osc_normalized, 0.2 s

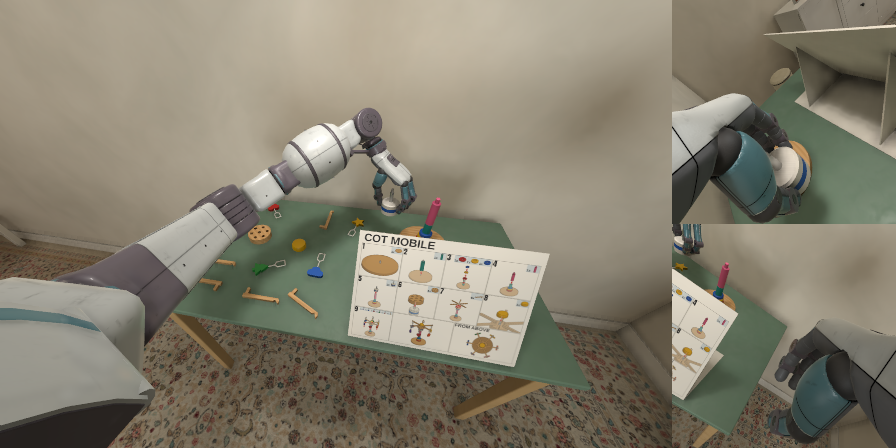R 617 -409 362, 0 0 -100, 92 38 0, 38, tips 21 29 153, 34 87 154, 9 87 154. L 816 183 204, 0 -4 -100, 0 100 -4, 47, tips 21 -26 153, 34 -93 154, 9 -92 154. Base. Head 30 42. Camera 218 42 646, 64 37 -67, 50 -87 0

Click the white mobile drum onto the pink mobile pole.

[0.000, 0.000, 0.000, 0.000, 0.000, 0.000, 0.36, 0.000, 0.000, 0.000, 0.000, 0.000, 0.000, 0.000, 0.000, 0.000, 0.179, -0.154, 0.181, 0.000, 0.000, 0.000, 0.47, 0.000, 0.000, 0.000, 0.000, 0.000, 0.000, 0.000, 0.000, 0.000, 0.000, 0.000, 0.000, 0.000, 0.000]
